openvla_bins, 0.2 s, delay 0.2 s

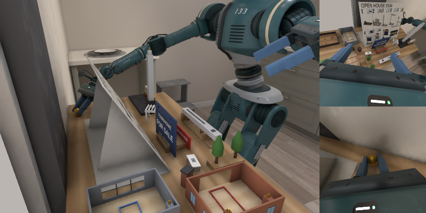R -344 18 889, -48 82 -31, -78 -24 58, 28. L 222 -95 442, -81 43 40, 21 -42 88, 110. Base. Camera 394, -1 -92 -40

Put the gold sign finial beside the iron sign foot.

128 125 127 128 128 128 0 128 128 128 128 128 128 255 128 128 128
